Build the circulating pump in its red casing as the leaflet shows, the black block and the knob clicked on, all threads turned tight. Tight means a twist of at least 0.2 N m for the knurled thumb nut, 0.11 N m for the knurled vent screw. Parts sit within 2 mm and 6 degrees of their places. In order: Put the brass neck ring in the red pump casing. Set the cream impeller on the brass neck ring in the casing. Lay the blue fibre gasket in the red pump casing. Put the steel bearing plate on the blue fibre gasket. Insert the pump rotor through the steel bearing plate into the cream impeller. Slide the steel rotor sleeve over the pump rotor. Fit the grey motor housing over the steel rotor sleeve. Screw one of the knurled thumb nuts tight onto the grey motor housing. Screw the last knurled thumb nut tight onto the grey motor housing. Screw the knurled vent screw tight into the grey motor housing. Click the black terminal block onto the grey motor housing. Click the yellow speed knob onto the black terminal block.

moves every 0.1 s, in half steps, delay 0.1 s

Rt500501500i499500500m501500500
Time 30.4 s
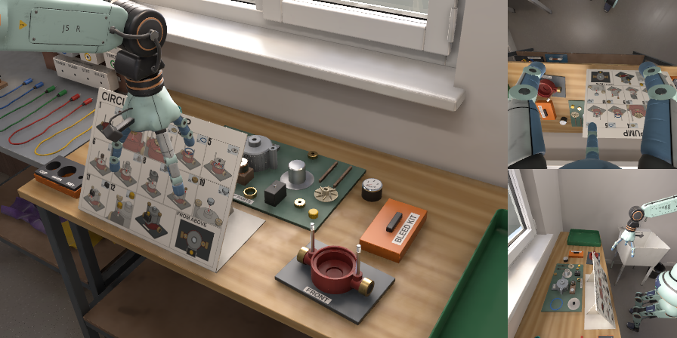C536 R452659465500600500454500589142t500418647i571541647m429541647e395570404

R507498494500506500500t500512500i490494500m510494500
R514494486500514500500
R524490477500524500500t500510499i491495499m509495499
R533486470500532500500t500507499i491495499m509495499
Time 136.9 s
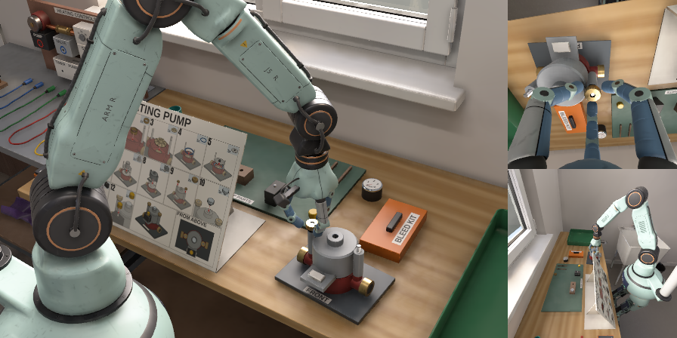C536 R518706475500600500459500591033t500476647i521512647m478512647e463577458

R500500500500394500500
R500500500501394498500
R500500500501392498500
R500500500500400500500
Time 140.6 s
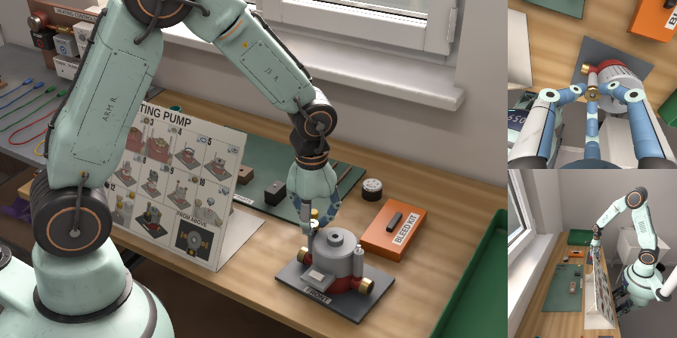C536 R518706475500600500557500418019t500483647i516509646m485509647e463577459

R502500501500610500500
R500498500500608500500
R500500500500606500500
R500500500500606500500
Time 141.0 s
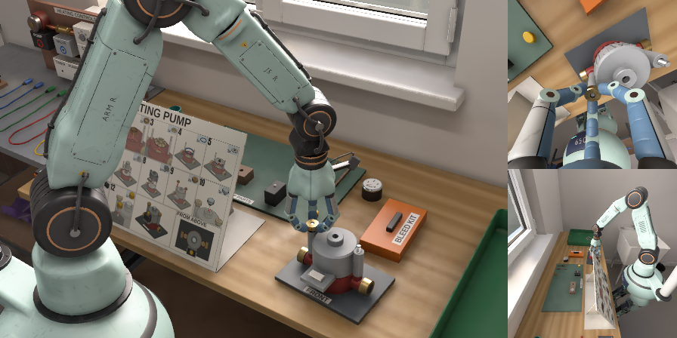C536 R518706475500600500479500402019t500483647i516509646m485509647e463577459

R500498500500610500500
R500500500500602500500
R500500500500562500500
hold
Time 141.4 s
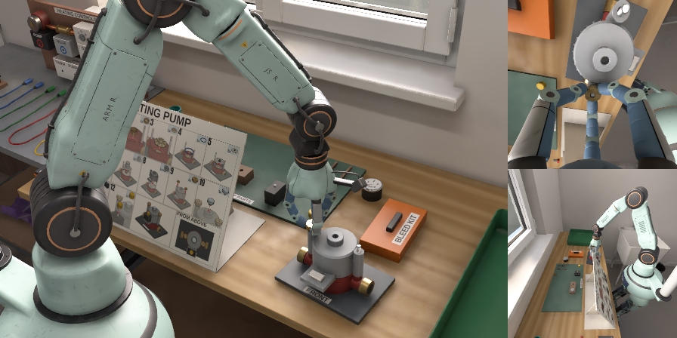C536 R518707475500600500415500447019t500483647i516509646m485509647e463577459

Rt500513494i486493493m515489492
Rt500511495i488494494m512490493
Rt500508497i491496496m509493496
R500500500499496502500t500503499i497498499m503498499
R500500500499490502500t500499500i501500500m499501500
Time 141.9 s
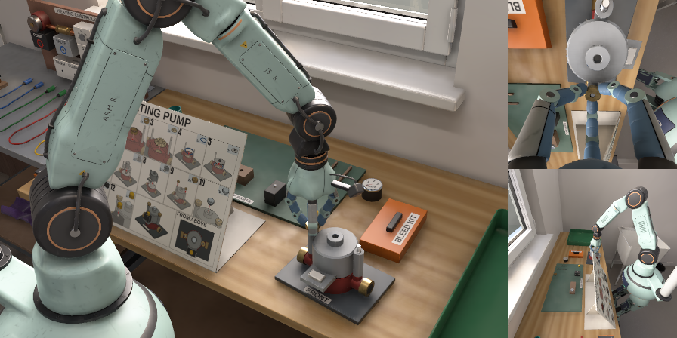C536 R518706475500600500411500455020t500483647i516509646m484509647e463577459

R500500500500480500500t500497500i502501500m498502500
R500500500500464500500t500495499i504502499m496502499
R500500500500434500500t500494499i505503499m495503499
R500500500500408500500i504502500m497502500
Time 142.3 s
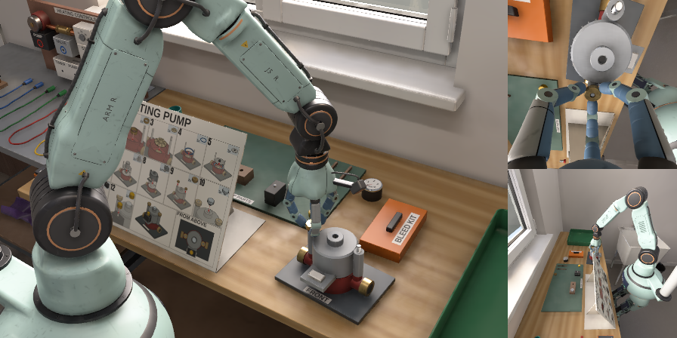C536 R518706475500600500419500441026t500479647i518511646m482510647e463577459

R500500500501398498500t500498500i502501501
R500500500501392498500
R500500500500392500500
R500500500500394500500
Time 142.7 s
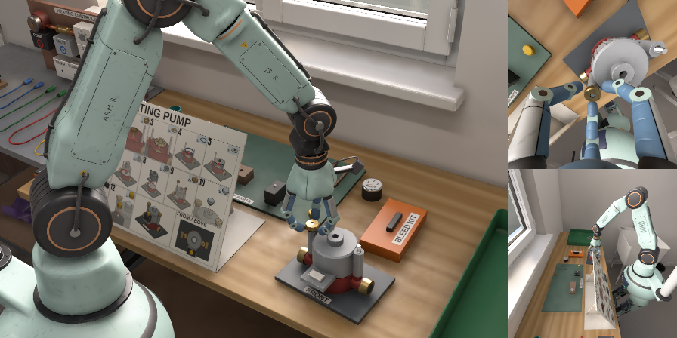C536 R518706475500600500481500402034t500475646i522513647m479512647e463577459

R500500500500392500500
R500500500500392500500
R500500500500394500500
R500500500500394500500
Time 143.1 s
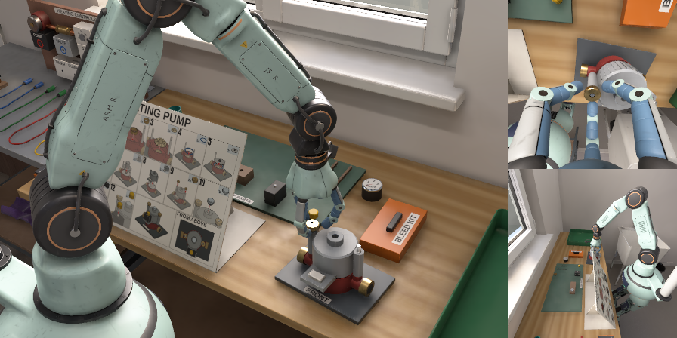C536 R518706475500600500559500419034t500475646i522513647m479512647e463577459

R500500500500394500500
R500500500500394500500
R500500500500392500500
R500500500500394500500
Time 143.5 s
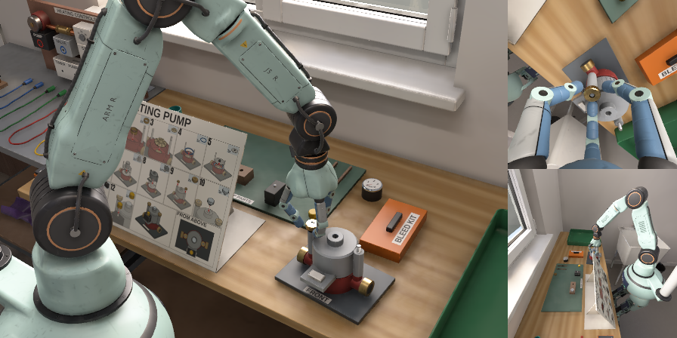C536 R518706475500600500599500487034t500475646i522513647m479512647e463577459

R500500500500394500500
R500500500500392500500
R500500500500392500500
R500500500500392500500
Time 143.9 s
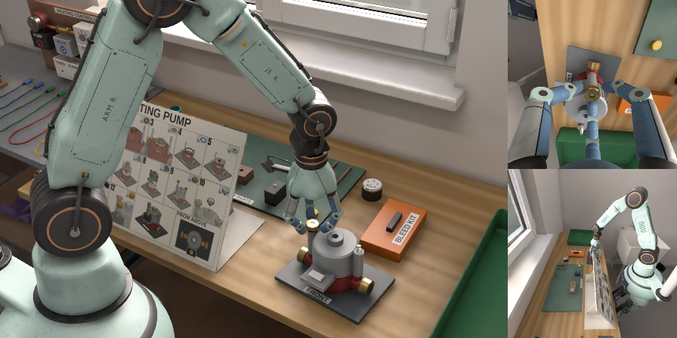C536 R518706475500600500578500563034t500475646i522513647m479512647e463577459

R500500500500392500500
R500500500500396500500
R500500500501396498500
R500500500501394498500
